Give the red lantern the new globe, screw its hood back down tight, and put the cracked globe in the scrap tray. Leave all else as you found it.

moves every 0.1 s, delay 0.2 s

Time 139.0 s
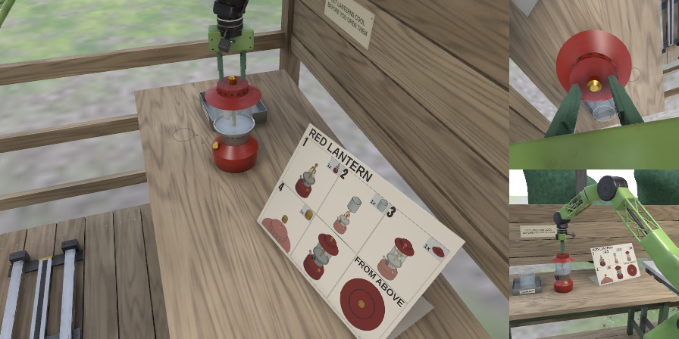C542 R484634486501600501401501487054e413522404

R488464486511500491511
R489472488509500492500
R491479490507500494500
R496491496
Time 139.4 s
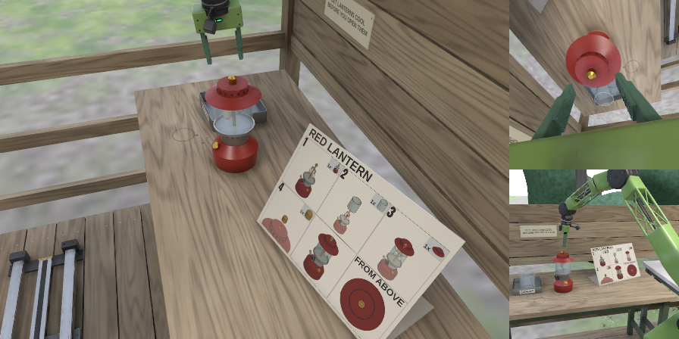C542 R480619482511598513402513488073e404509394

R499497499501500499500
hold
R500500500
hold
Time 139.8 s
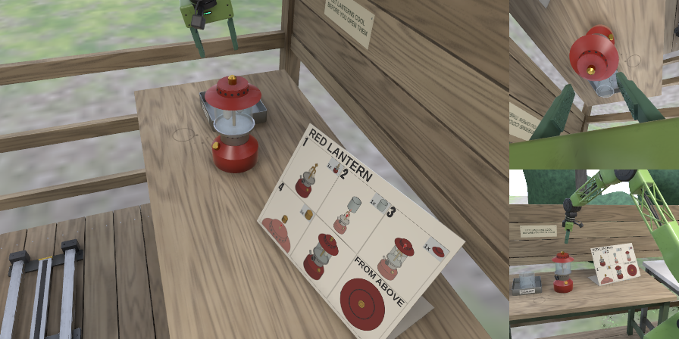C542 R478613479517597520403519489073e399503388

hold
hold
hold
hold
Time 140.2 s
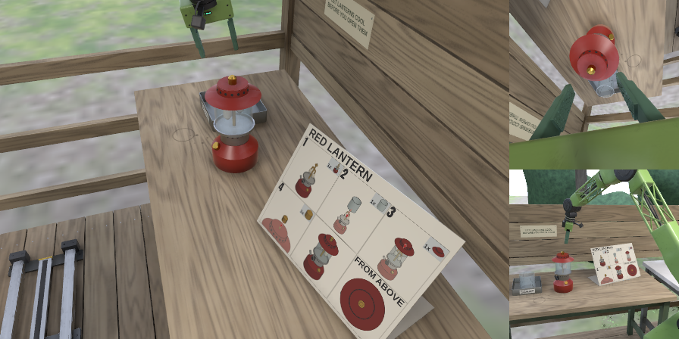C542 R478613479517597520403519489073e399503388

hold
hold
hold
hold
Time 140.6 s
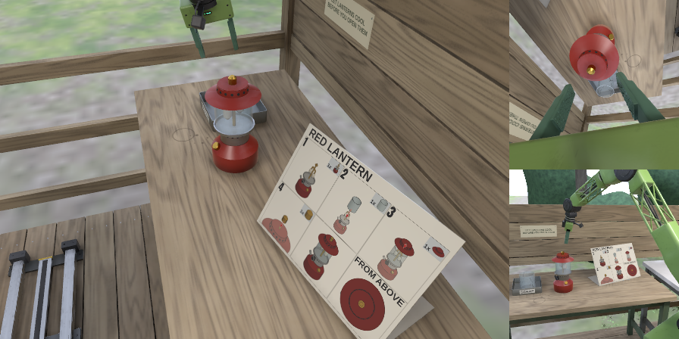C542 R478613479517597520403519489073e399503388

hold
hold
hold
hold
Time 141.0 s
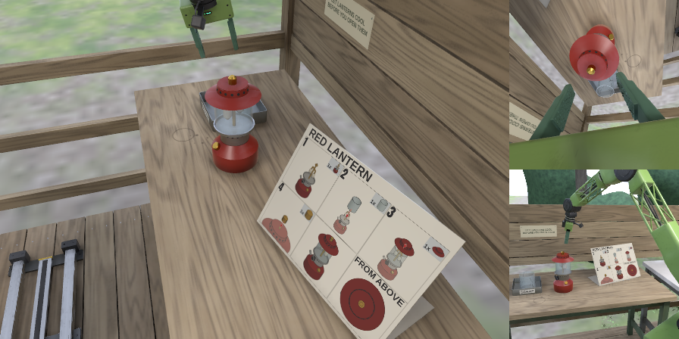C542 R478613479517597520403519489073e399503388

done
